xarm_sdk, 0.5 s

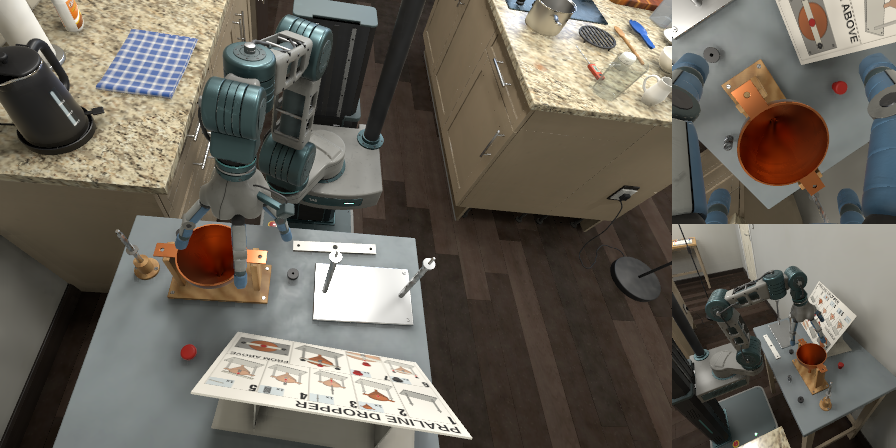R 468 -171 256, 22 -6 -97, 21 -97 11, 160, tips 0 -93 158, 93 0 158, 0 93 158, -93 0 158. Base. Camera 778 -68 846, -51 12 -85, 0 99 14
arm.set_servo_cartesian([468.5, -170.9, 255.9, 173.7, -11.7, 13.7])
arm.set_gripper_position(850)
arm.move_thumb(0.0, -93.3, 157.5)
arm.move_index(93.2, 0.0, 157.6)
arm.move_middle(0.0, 93.2, 157.6)
arm.move_ring(-93.3, 0.0, 157.6)
base.move(0.0, 0.0, 0.0)

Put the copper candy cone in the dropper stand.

arm.set_servo_cartesian([465.0, -214.9, 210.8, 176.5, -1.1, 35.6])
arm.move_thumb(0.0, -93.3, 157.6)
arm.move_index(93.1, 0.0, 157.6)
arm.move_middle(0.0, 93.1, 157.6)
arm.move_ring(-93.1, 0.0, 157.6)
base.move(0.2, 0.0, 0.0)
